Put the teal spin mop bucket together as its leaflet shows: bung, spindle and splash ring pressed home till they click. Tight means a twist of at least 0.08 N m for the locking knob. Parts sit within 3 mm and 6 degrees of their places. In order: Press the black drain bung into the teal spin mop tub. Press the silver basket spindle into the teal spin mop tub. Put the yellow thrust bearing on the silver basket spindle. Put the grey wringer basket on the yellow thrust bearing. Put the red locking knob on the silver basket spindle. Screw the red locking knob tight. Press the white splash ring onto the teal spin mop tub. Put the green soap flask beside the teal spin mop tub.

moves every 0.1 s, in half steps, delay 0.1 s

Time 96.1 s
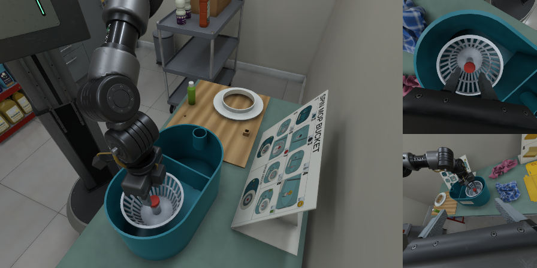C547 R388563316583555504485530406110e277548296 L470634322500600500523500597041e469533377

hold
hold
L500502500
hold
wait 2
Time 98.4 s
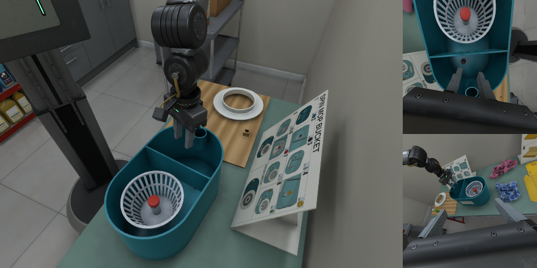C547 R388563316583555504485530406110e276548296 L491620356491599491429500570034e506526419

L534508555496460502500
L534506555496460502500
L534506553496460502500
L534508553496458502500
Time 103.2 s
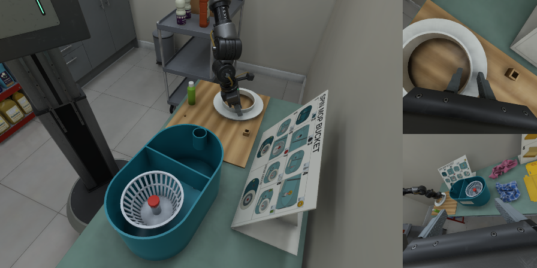C547 R388563316583555504485530406110e276548296 L544668437539592499496500400030e513555479

hold
hold
hold
hold
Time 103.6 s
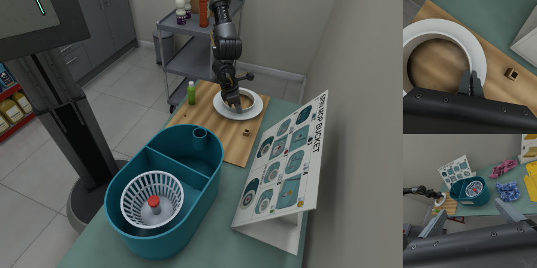C547 R388563316583555504485530406110e276548296 L544668437539592498496500400004e513555479

L500488502
L500474500
L500460498
L498454498
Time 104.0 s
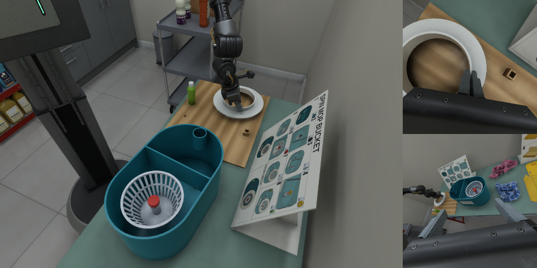C547 R388563316583555504485530406110e276548296 L544665437539592499496500400004e513554480

L498452500
L500456500
L500472502
hold
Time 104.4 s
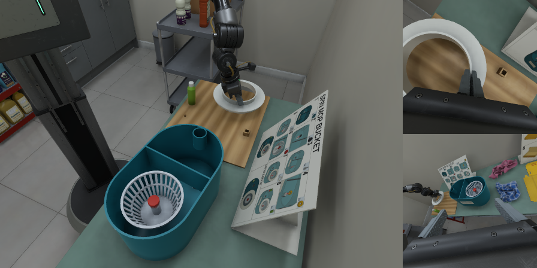C547 R388563316583555504485530406110e276548296 L544656437539592498496500400004e513550484

hold
hold
L496478494502504500500
L490454486502508500500
L479430467500514500500
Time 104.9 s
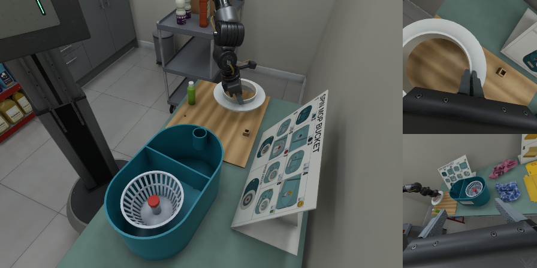C547 R388563316583555504485530406110e276548296 L543655437539592499495500400004e512549485

L466424453500520500500
L452422434500524500500
L447430424500524500500
L441436416500524500500
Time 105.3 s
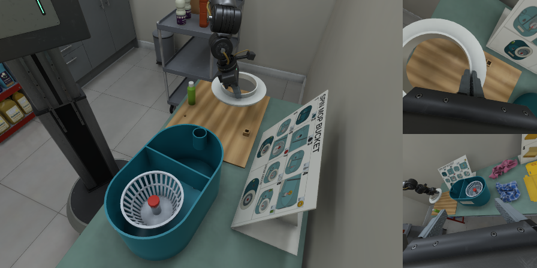C547 R388562316583555504485530406110e276548296 L537641429538592493483500401004e512545486

L441442412502524500500
L437448410502524500500e517472417
L435452410500524500500e515470410
L433456410500524500500e509470406
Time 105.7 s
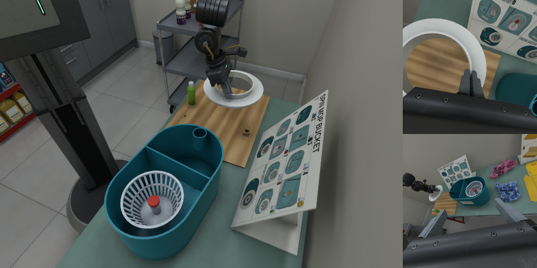C547 R388562316583555504485530406110e276547296 L524628410537592487465500406004e516538470

L433460410500524500500e503464404
L433458408500524500500e498452398
L433462408500524500500e492452398
L433466408502524500500e484454393
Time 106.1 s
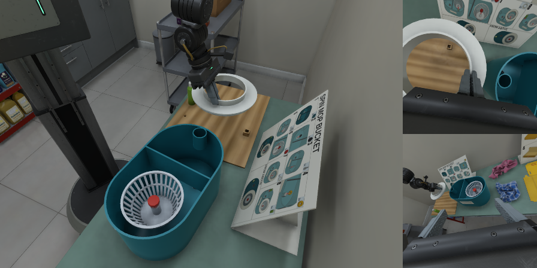C547 R388562316583555504485530406110e277548296 L511620392534592481451500413004e515531450

L433466406500524500500e476450395
L431468406500522500500e472454399
L431470408500522500500e467466405
L431472408500524500500e465476411
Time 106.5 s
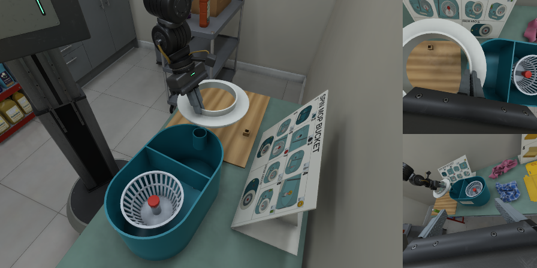C547 R388563316583555504485530406110e277548296 L499614376531592476439500421004e512524435

L431474408500524500500e463480417
L431476408500524500500e459482419
L429478405500524500500
L429482405500524500500
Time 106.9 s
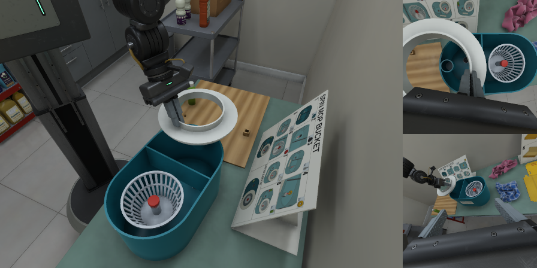C547 R388563316583555504485530406110e277548296 L485609357526592472427500432004e504519417

L429488405500524500500
L429494405498524500500
L431500408498524500500e444504428
L429510405498524500500
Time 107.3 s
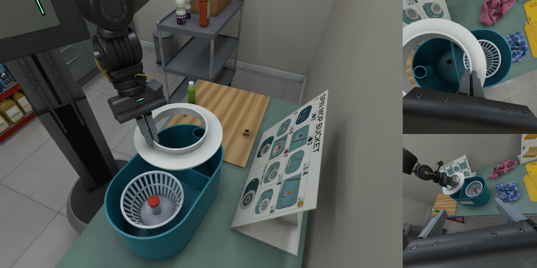C547 R387563316583555504485530406110e277548296 L471607339521592468417500445004e494519402

L433522410500522500500
L439540420500522500500e450548440
L450550434498520500500
L469554459498516500500
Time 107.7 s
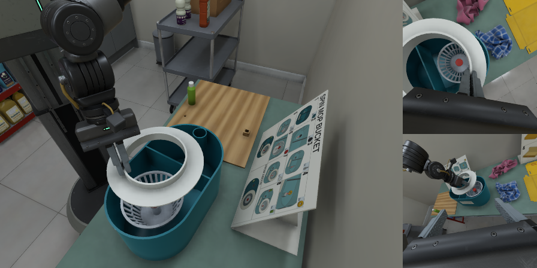C547 R387563316583555504485530406110e277548296 L456612319515592465408500460004e481527387

L487546480498512500500
L498528496
hold
hold
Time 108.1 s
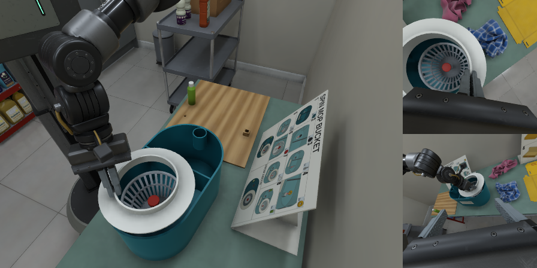C547 R388563316583555504485530406110e277548296 L453620315512592463406499467004e480532385

hold
hold
L500512500
L502522500
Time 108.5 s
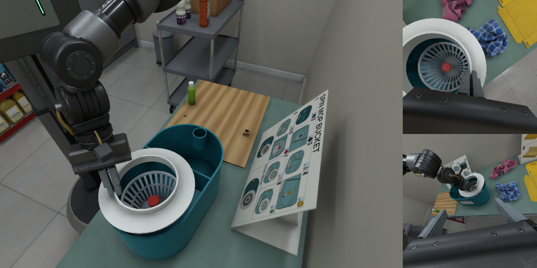C547 R387563316583555504485530406110e277548296 L453620315512592463406499467004e480532385

L502526500
L502520500500500498500
L500520502
L498518502
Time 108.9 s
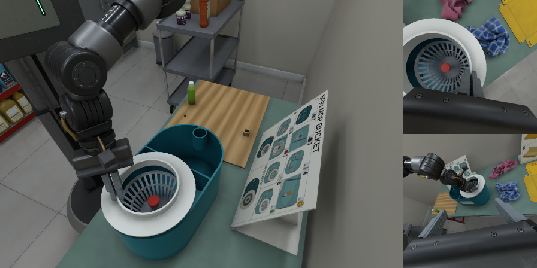C547 R388563316583555504485530406110e277548296 L454625315512592463406499467004e479536384

L500516502
L500512502
L502508502
L500504500
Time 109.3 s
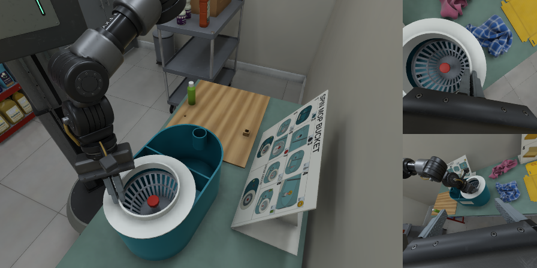C547 R388563316583555504485530406110e277548296 L454628315512592463406499467004e479537384

hold
hold
L500504500500500500528
hold
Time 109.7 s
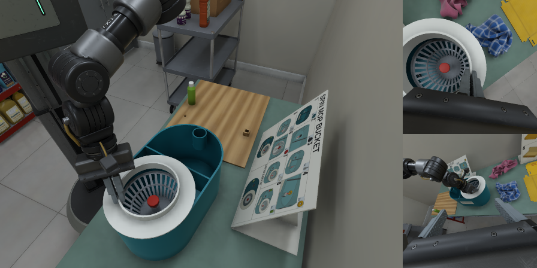C547 R387563316583555504485530406110e277548296 L454628315512592463406499467004e479538384

hold
hold
L500496500500500500540
L500480502500500500540
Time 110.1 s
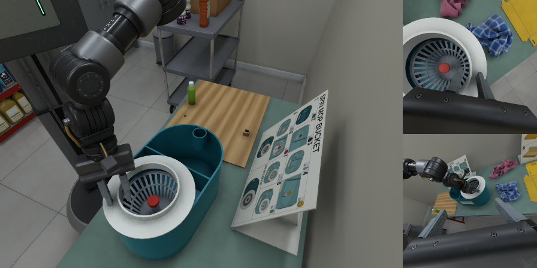C547 R388563316583555504485530406110e277548296 L454628315512592463406499467038e479538384

L504462500500500500540
L522456497500500500540
L544464492500500500538
L563478486
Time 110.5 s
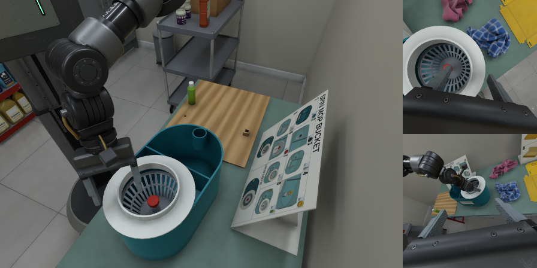C547 R387563316583555504485530406110e276548296 L456622314512592463406499467090e480534385

L573492485
L575502485
L569508486
L544516492
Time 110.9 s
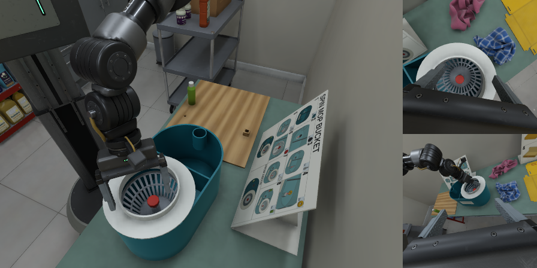C547 R388563316583555504485530406110e276548296 L472621311512592463406499467110e485534389

L520524497
L504528500
L500526500
L500528502
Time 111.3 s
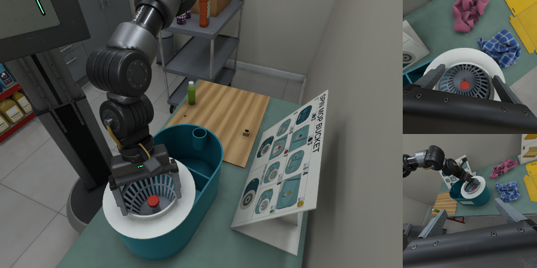C547 R387562316583555504485530406110e277548296 L474624310513592463406499467110e485536389

L500532502
L500534502e496512496
L500530502
L500512502
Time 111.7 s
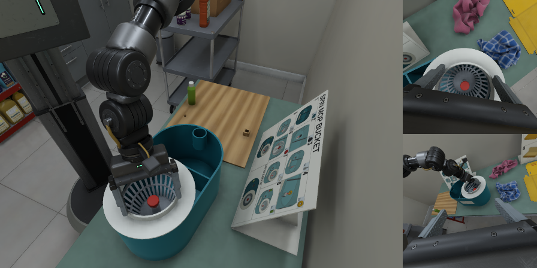C547 R387562317583555504485530406110e276548296 L474624310513591461406500467110e485536389

L496494502504500502460
L478480505504500502460
L454470510500500502460
L433476518500500502460
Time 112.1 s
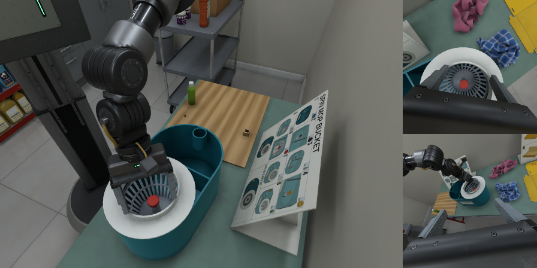C547 R388563316583555504485530406110e277548296 L472622310512592463406500467088e485534389

L423490519500500500464
L425504515
L436514512
L458528509
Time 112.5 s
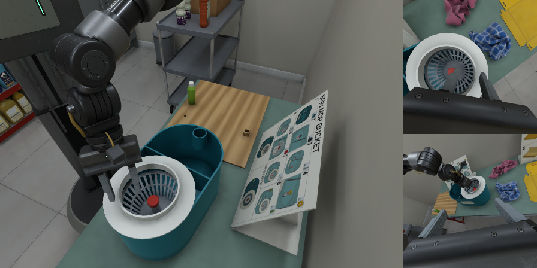C547 R387562316583555504485530406110e277548296 L458620314513592463406500467045e481532386

L480536505
L494536504
L500526502
L500514500
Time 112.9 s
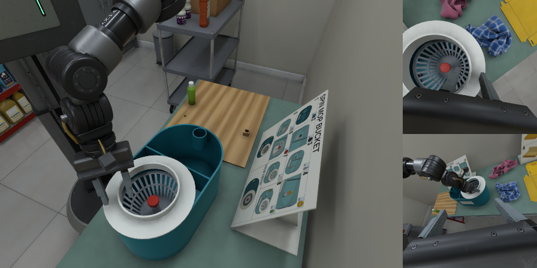C547 R388562316583555504485530406110e277548296 L454627315512592463406499467045e479537384

L500506500
L500502500
L502500500500500500460
L502500500500500500460
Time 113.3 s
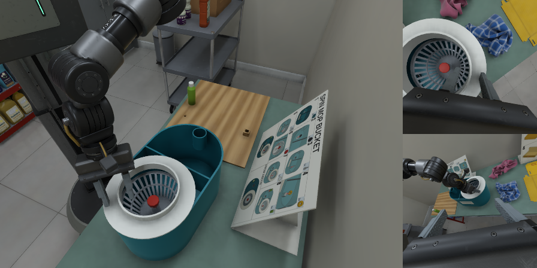C547 R387563316583555504485530406110e277548296 L454628315512592463406499467045e479538384

L500500502500500500460
L500500502500500500463
hold
hold
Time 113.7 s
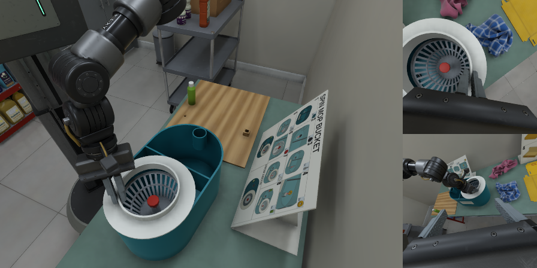C547 R388563316583555504485530406110e277548296 L454628315512592463406499467004e479538384

hold
hold
L500498500
L500494500
L500490500
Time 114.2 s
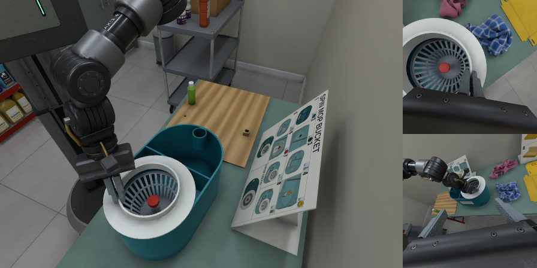C547 R388563316583555504485530406110e277548296 L454628315512592463406499467004e479538384

hold
hold
L498492502
hold
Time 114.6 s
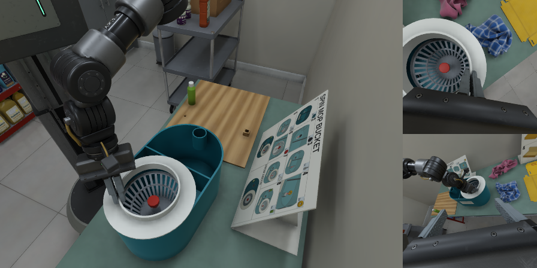C547 R388563316583555504485530406110e277548296 L454628315512592463406499467004e480538384

hold
hold
L500500502
L500506502500500498528
hold
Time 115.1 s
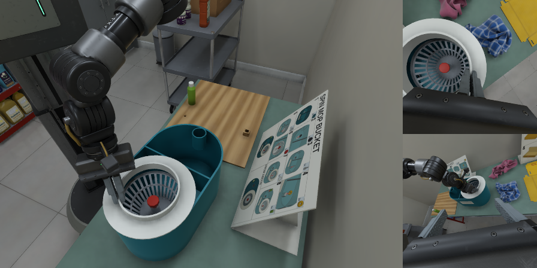C547 R388563316583555504485530406110e277548296 L454628314512592463406499467004e479538384

hold
hold
hold
hold
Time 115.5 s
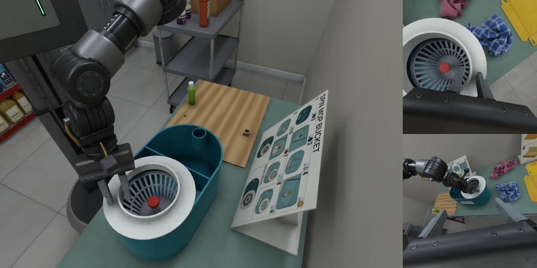C547 R387563316583555504485530406110e277548296 L454628315512592463406499467032e479538384

L500498502
L500480502
L500460502500498500500
L504442506500496500500
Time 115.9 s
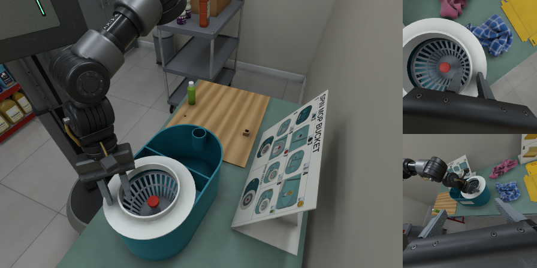C547 R388563316583555504485530406110e277548296 L454626315512592463406499467032e480536384

L509436516500492500530
L525440539500490500500e525452527
L542452561502486500500e539454541
L555472582502484500500
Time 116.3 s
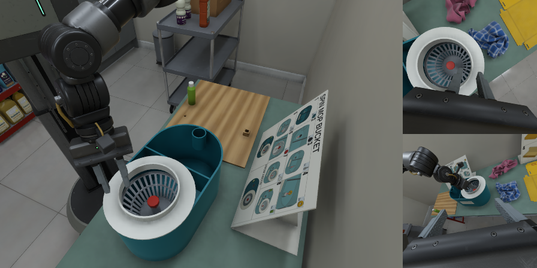C547 R387563316583555504485530406110e277548296 L456615318514592463407499463036e482529387

L563488594502482500500
L565502600500482500500
L565512600500480500500
L563522598502480500500
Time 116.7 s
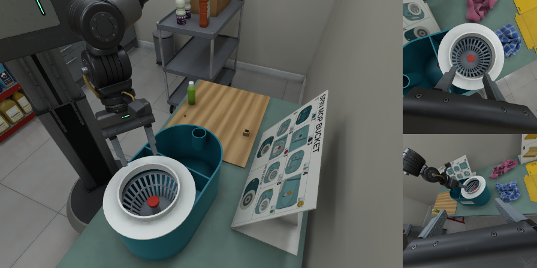C547 R388563316583555504485530406110e276548296 L469612338519592466413499451062e497525403

L561526596502482500500e549508574
L559528594502482500500
L557526590502482500500
L545520574502486500500
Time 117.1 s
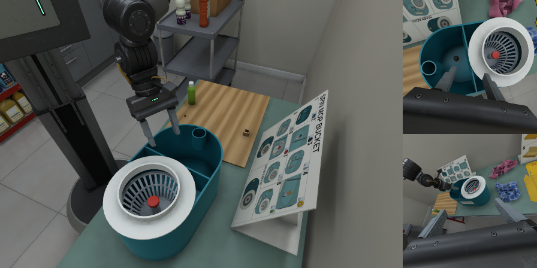C547 R387563316583555504485530406110e276548296 L480616354522592468419500441062e504527414

L532514551500490500500
L517508527
hold
L500500500
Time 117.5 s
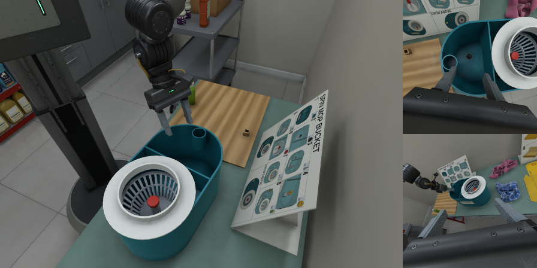C547 R388562316583555504485530406110e276548296 L487620366525592470424499435062e509529424

hold
hold
B498500504
B490500517
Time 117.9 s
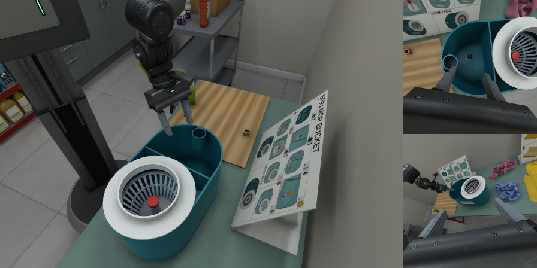C547 R388563316583555504485530406110e277548296 L487620366525592471424500435062e509529425

B480499536
R500496508 L498496508 B471499553
R500494514 L500494514 B465498564
B462498568
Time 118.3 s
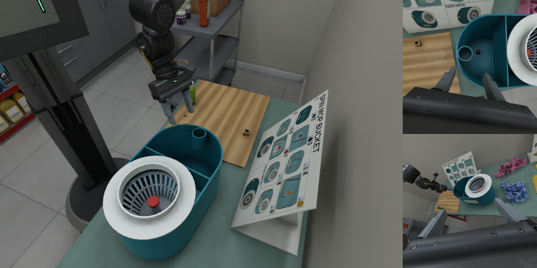C547 R394563326582555513495530405110e288548295 L488620386528592474431500428062e502529452

B463497568
L498500498 B468498558
B476499543
L500502492 B486499523
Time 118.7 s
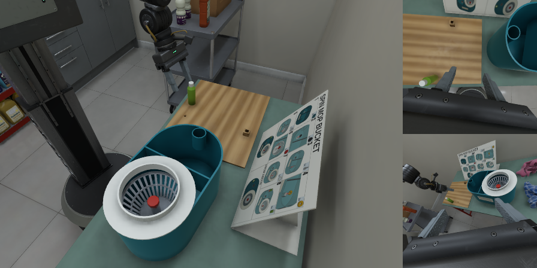C547 R403562345579555526511529405110e302548294 L485619420532592478444499417062e491529481

R500502492 L500502492
R502502492 L502502490
hold
L502500498
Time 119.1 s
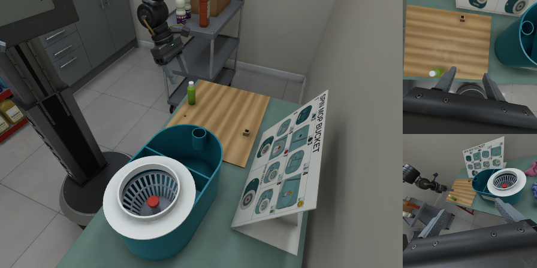C547 R404562349578555529515530406110e305548295 L483620427533592479447500415062e487529489

hold
hold
hold
hold
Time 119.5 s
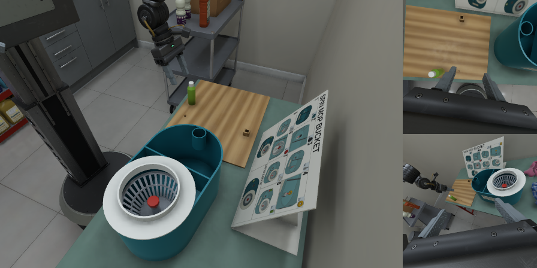C547 R404562349578555529515530406110e305548295 L484619426533592479447500415062e487529489

hold
L505508518500496500500 B500500500
L511516542500494500500
L518528569500490500500
